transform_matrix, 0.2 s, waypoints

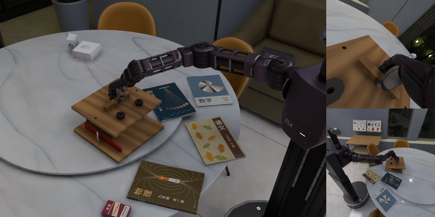R 541 -559 141, 4 1 -100, 53 -85 1, 16, tips 13 24 104, 18 53 106, 3 52 105, -10 50 103, -23 48 92. Base. Camera 883 529 1020, -36 -69 -63, -89 45 2
matrix: 0.847 0.530 0.036 0.541 0.530 -0.848 0.007 -0.559 0.034 0.013 -0.999 0.141; gripper: 0.016; thumb: 0.013 0.024 0.104; index: 0.018 0.053 0.106; middle: 0.003 0.052 0.105; ring: -0.010 0.050 0.103; little: -0.023 0.048 0.092
base: 0.000 0.000 0.000

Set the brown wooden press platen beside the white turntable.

matrix: 0.847 0.530 0.031 0.541 0.530 -0.848 0.009 -0.561 0.031 0.009 -0.999 0.142; gripper: 0.001; thumb: 0.013 0.062 0.084; index: 0.017 0.032 0.097; middle: 0.004 0.041 0.100; ring: -0.010 0.043 0.100; little: -0.023 0.047 0.091
base: 0.010 -0.083 -0.069
